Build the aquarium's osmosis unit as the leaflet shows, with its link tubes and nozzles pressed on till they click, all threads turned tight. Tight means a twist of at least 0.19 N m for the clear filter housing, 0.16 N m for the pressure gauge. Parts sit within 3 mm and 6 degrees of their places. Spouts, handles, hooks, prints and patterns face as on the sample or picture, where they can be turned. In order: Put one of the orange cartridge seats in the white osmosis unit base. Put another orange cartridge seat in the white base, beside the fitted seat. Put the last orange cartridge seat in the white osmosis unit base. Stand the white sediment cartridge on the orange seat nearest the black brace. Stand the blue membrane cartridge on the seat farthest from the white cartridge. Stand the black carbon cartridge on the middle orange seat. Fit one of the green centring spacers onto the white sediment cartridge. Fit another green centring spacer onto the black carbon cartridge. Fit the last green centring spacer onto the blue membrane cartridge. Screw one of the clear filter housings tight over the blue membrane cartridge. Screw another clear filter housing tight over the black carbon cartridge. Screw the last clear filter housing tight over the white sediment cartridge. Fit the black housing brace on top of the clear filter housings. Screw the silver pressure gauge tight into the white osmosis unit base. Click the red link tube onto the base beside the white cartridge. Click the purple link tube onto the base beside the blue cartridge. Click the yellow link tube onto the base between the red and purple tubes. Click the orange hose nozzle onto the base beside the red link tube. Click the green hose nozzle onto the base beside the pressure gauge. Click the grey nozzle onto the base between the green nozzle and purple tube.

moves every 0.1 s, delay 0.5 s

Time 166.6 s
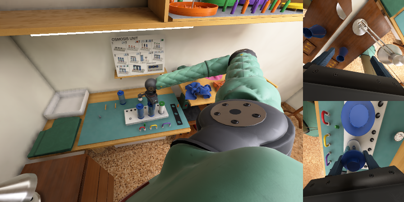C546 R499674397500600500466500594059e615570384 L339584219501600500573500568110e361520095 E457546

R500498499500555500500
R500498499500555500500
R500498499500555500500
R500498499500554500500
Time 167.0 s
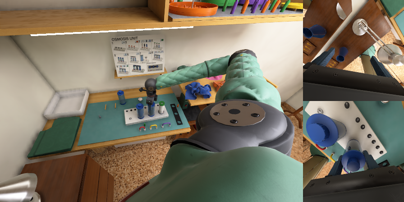C546 R499674397500600500544500590059e615572384 L338584219501600500573500568110e361520095 E457546

R500498499500554500500e495501503
R500498499500555500500
R500498499500555500500
R500498499500554500500
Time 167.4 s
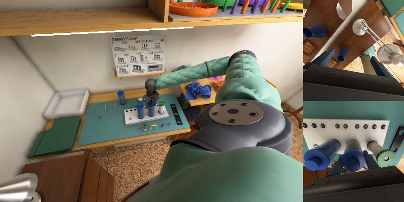C546 R499675397500600500598500518059e615573384 L339585219501600500573500568110e361520095 E457546

R500498499500554500500
R500498499500551500500
R500498499500532500500
R500498499500512500500
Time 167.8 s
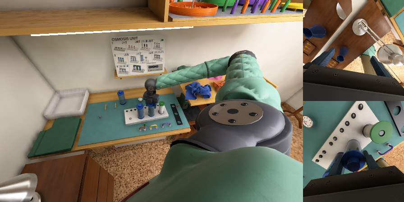C546 R499674397500600500586500449059e615573384 L338584219501600500573500568110e361520095 E457546

hold
hold
R500498499500498500510
R500498499500493500509
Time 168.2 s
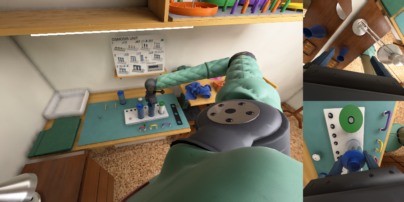C546 R498675397500600500528500404059e616574383 L339584219501600500573500568110e361520095 E457546

R500498499500476500500e497498503
R501499499500460500500
R501499499500452500500
R501499499500451500500
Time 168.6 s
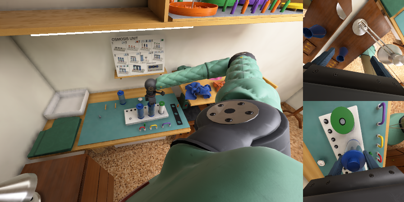C546 R498675397500600500525500403059e616574383 L338584220501600500573500568110e361520095 E457546

R501499499500451500500
R501499499500450500500
R501499499500450500500e497498503
R501499500500451500500
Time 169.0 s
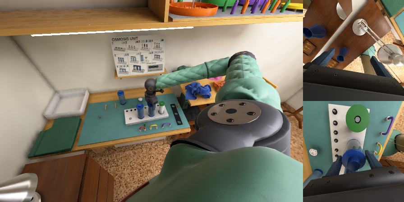C546 R498675397500600500569500428068e615573384 L339585220501600500573500568110e361520095 E457546

R501498500500450500500
R501499499500451500500
R501499499500451501500
R501499499500452501500e496497503
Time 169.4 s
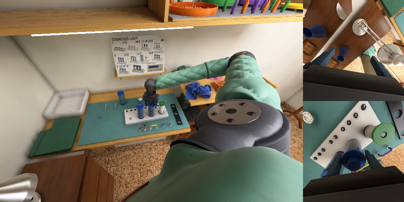C546 R498675397500600500600500492068e615573384 L339585219501600500573500568110e361520095 E457546

R501499499500451500500
R500498500500450500500
R501499499500450500500
R501499499500455500487
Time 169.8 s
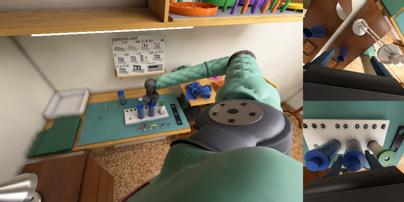C546 R498675397500600500579500561068e615572384 L339585220501600500573500568110e361520095 E457546

R501499499500473500500
R501498500500496500500
R501498500500523501500
R501498499500543500500
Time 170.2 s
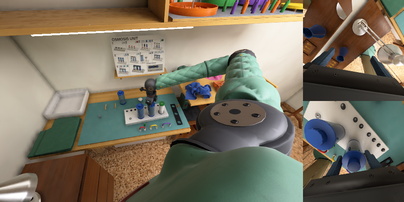C546 R499675397500600500509500600068e615571384 L339585220501600500573500568110e361520095 E457546

R501499499500551500500e496503502
R501499498500553500500
R501499498500552500500
R501499498500553500500
